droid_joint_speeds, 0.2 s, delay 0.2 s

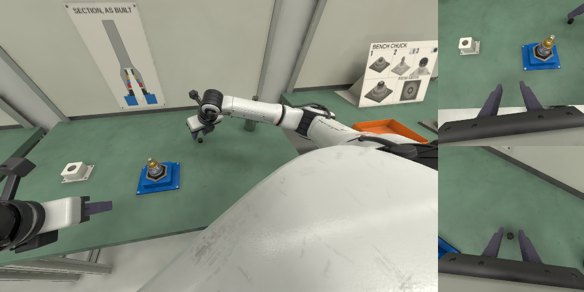R joints 50 53 -53 105 -134 79 50, 568 -310 845, 49 -6 -87, -13 -99 0, 42. L joints 57 40 -58 126 -127 93 46, 455 104 901, 41 -21 -89, -44 -90 0, 49. Torso joints 331. Base. Camera 130 -52 1300, 52 -45 -73, -65 -76 0

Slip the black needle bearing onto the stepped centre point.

[-0.05, -0.02, -0.03, -0.04, -0.05, -0.07, 0.01, 0.67, 0.00, 0.00, 0.00, 0.00, 0.00, 0.00, 0.00, 0.62, 0.000, 0.000, 0.000, 0.00]
